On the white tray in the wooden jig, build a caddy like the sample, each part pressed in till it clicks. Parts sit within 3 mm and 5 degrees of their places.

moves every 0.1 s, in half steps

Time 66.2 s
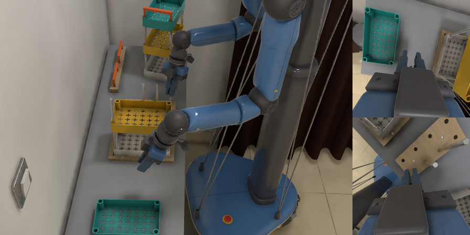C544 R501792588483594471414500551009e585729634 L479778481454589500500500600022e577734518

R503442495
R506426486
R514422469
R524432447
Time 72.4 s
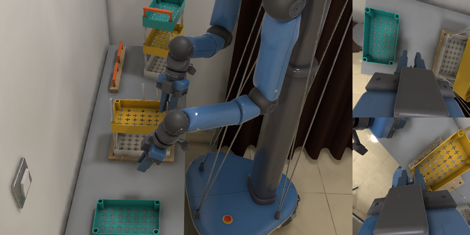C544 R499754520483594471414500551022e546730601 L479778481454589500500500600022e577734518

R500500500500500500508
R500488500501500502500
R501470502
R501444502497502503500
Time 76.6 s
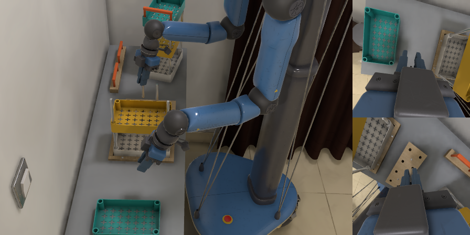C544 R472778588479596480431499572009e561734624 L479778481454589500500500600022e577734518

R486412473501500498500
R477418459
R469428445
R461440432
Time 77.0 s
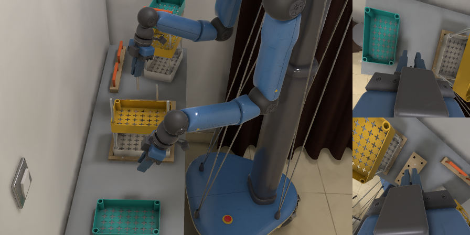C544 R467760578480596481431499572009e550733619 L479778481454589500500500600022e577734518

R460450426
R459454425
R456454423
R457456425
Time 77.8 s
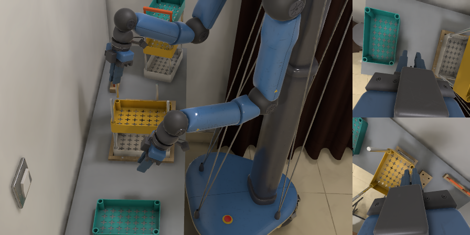C544 R452746549480596481431500572009e525724601 L479779481454589500500500600022e577734518

R496512495
R500510500
hold
hold
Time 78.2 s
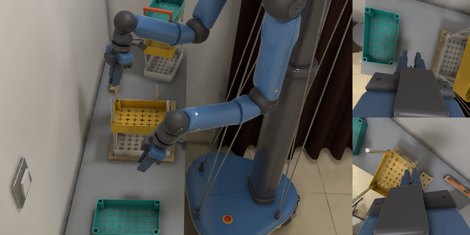C544 R452748549480596481431500572009e525724601 L479778482454589500500500600022e577734518

hold
hold
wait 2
R501502502
R500506500
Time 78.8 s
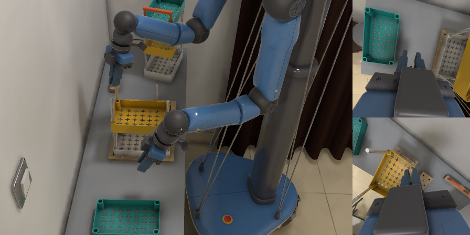C544 R452748549480596481431500572009e525724601 L479778481454589500500500600022e577734518

R500508500
R500510500
R500510500
R500510500
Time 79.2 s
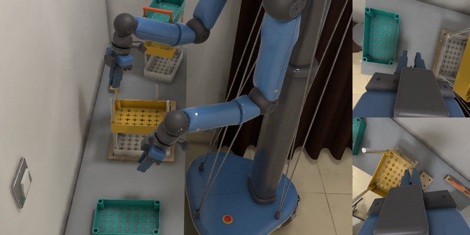C544 R452751549480596481431500572009e525724601 L479779481454589500500500600022e577734518

R500510500
R500510500
R500510500
R500510500
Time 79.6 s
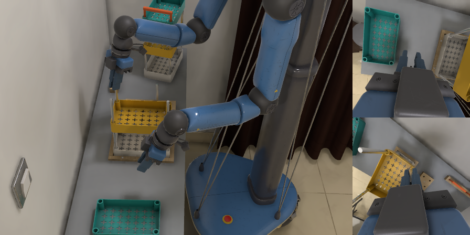C544 R452753549480596481431500572009e526724601 L479778481454589500500500600022e577734518

R502510501
R502510501
R502512501
R503516503
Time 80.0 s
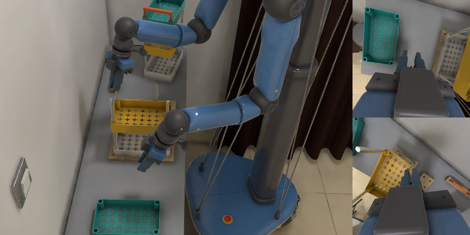C544 R452754549479596481431499572009e527725602 L479778481454589500500500600022e577734518

R503520503
R503522503
R503526503
R505530503
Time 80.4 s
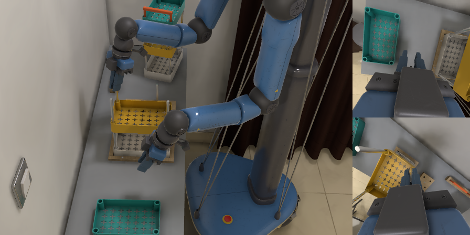C544 R452754549479596480431500572009e527725602 L480778481454589500500500600022e577734518

R498502501500500500500
R498502501501500498500
R498502499
hold
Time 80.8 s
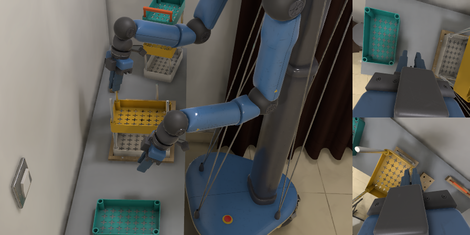C544 R451754549480596481431500572009e526725602 L479779481454589500500500600022e577734518

hold
hold
hold
R500502500501500498513
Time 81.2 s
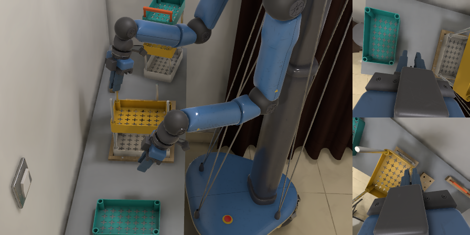C544 R452754549480596481431500572009e526725602 L479778481454589500500500600022e577734518

hold
hold
hold
hold
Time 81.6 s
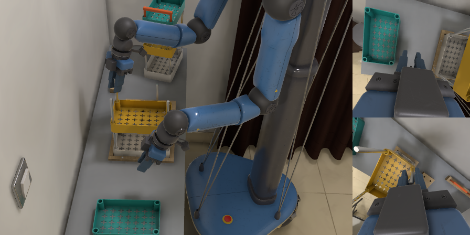C544 R452754549480596481431500572022e526725602 L479778481454589500500500600022e577734518

R500498500 L500500500
R500490500500500500508
R500472500
R502448501
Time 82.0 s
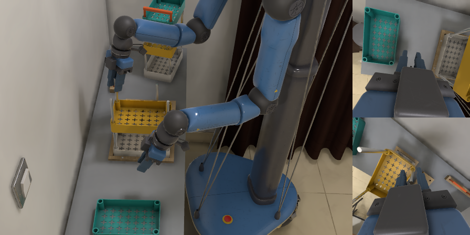C544 R452752549480596481431500572030e526724601 L479779481454589500500500600022e577734518

R506424505499500502500
R513424515
R528450531499500502500
R541488546497500503500
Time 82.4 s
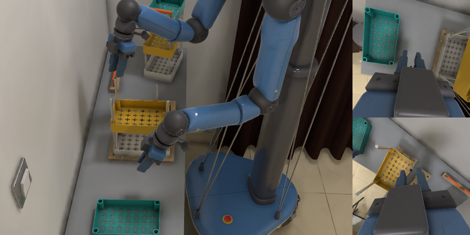C544 R455737553479596480431500572030e525724601 L479779481454589500500500600022e577734518

R552530558497500503500
R558556562497500503500
R559566564497500503500
R558568562497500503500
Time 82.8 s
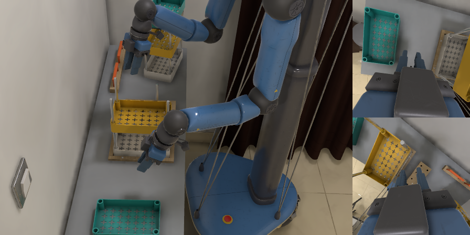C544 R467747566476594477431500572030e541731613 L479779482454589500500500600022e577734518

R555570561497500503500
R555570561
R555570561499500502500
R552574556497500505500
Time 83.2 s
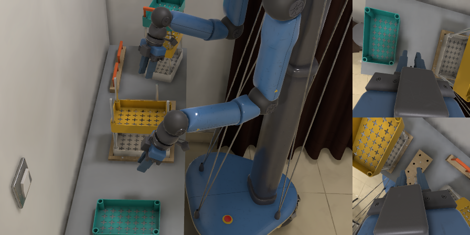C544 R479763580474593475431500572030e563734625 L479779481454589500500500600022e577734518

R543584546497500505500
R533592534497500503500
R519590522497502503500
R509582510
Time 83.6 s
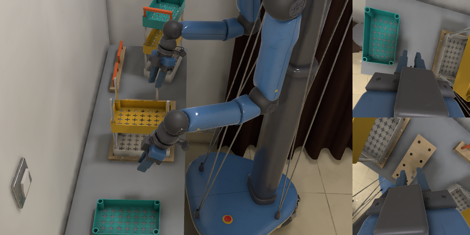C544 R486782588471592473431500572030e578732630 L479778481454589500500500600022e577734518

R503568503
R500546500
R500520500
hold
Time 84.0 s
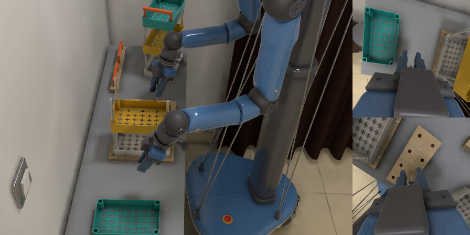C544 R486793588471592473431500573030e578731630 L479779481454589500500500600022e577734518

hold
hold
hold
R500500500500500500470
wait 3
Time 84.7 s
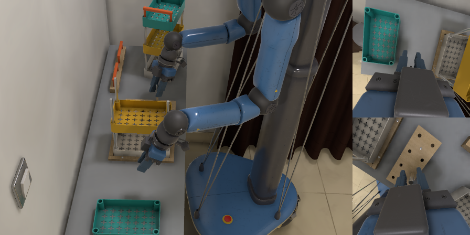C544 R486793588471592473431500573030e579731630 L479779481454589500500500600022e577734518

hold
hold
hold
hold
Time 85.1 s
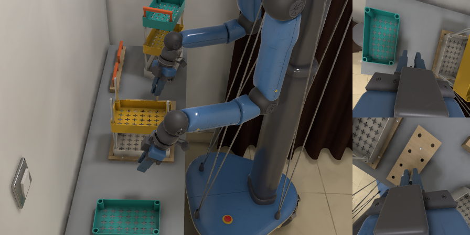C544 R486793588471592473431500573008e579731630 L479779481454589500500500600022e577734518

R500488500
R500464500
R499442498
R499426496
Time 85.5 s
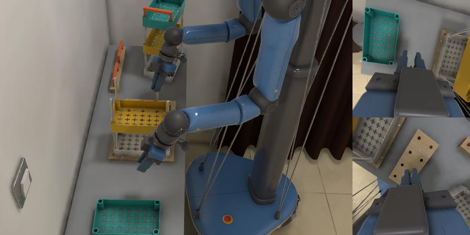C544 R486786588471592473431500573009e579731630 L479779481454589500500500600022e577734518

R503416489500498500500
R508414477
R511418461
R515426445498500501500
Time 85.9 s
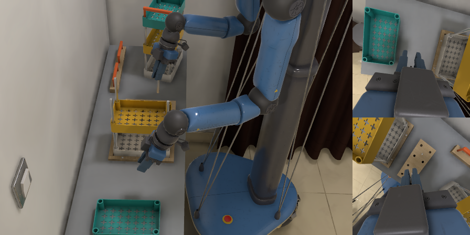C544 R488767583471592473431499572009e576732631 L479779481454589500500500600022e577734518

R518436434
R522446427
R523450422
R522454420
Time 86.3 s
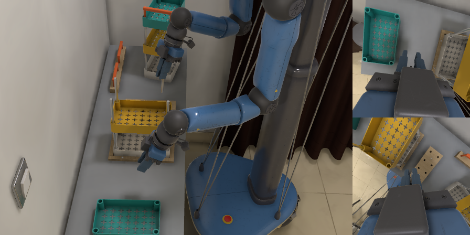C544 R493754568470591472431499572009e567733629 L479779481454589500500500600022e577734518

R522456420
R524458424
R519468436
R514490454498498501500
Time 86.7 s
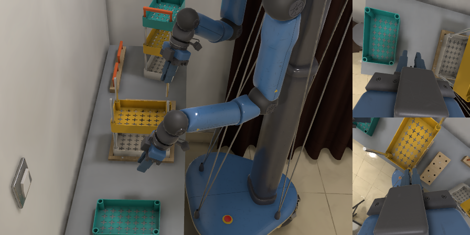C544 R498746551470591472431500572009e558734621 L479779481454589500500500600022e577734518

R507508475
R503514491
R502510499500500500500
R501504502
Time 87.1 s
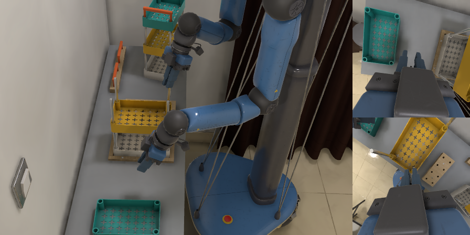C544 R499748548470591472430500572009e557734621 L479779481454589500500500600022e577734518

hold
hold
hold
hold
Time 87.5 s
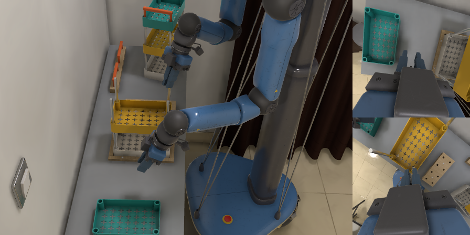C544 R499748548470591472430500572009e558734621 L479779481454589500500500600022e577734518

R500502500
R502506499
R502508499
R500508500
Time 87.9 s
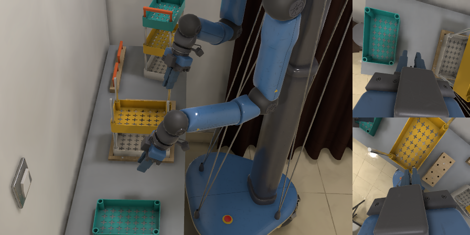C544 R499749548470591472430500572009e558734621 L479779481454589500500500600022e577734518

R500510500
R500510500
R500510500
R500510500
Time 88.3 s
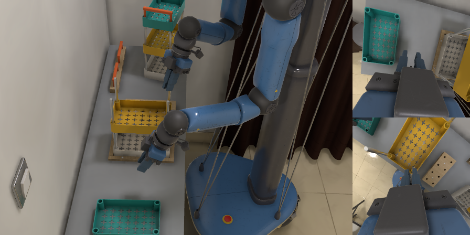C544 R499752548470591472430500572009e559734622 L479779481454589500500500600022e577734518

R500510500
R500510500
R500510500
R502510501
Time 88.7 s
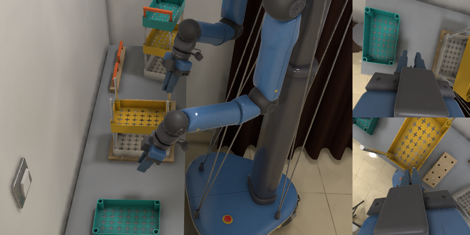C544 R499754548470591472430500572009e559734623 L479779481454589500500500600022e577734518

R502510501
R503514503
R501518504
R498522501
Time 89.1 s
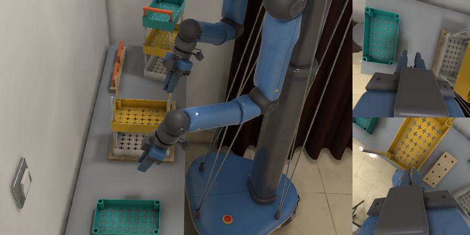C544 R499754549470591472430500572009e560734624 L479778482454589500500500600022e577734518

R500526500
R498500499
hold
hold
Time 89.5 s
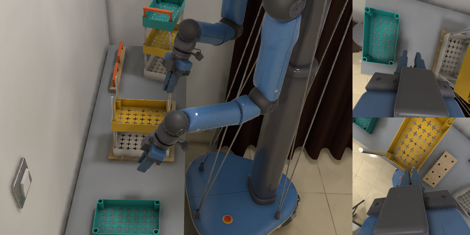C544 R499754548471592472430500572008e559734623 L479779481454589500500500600022e577734518

hold
hold
hold
hold
